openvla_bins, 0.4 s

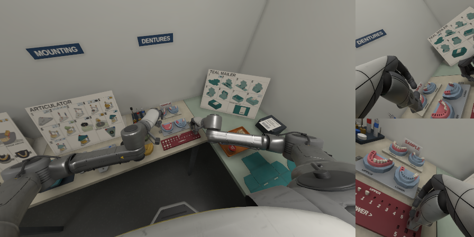R 105 82 816, -14 68 72, -32 -72 61, 0, tips 18 40 123, 19 62 124, 7 47 76, -10 44 67. L -93 9 663, 16 20 97, -27 95 -15, 0, tips 18 -39 122, 19 -63 124, 7 -47 80, -11 -43 71. Base. Head -12 48. Camera 1526, 0 -66 -75

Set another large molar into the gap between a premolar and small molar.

126 119 118 128 124 123 0 128 128 128 128 128 128 128 128 128 128 128 128 128 128 128 128 128 128 0 128 128 128 128 128 128 128 128 128 128 128 128 128 128 128 128 128
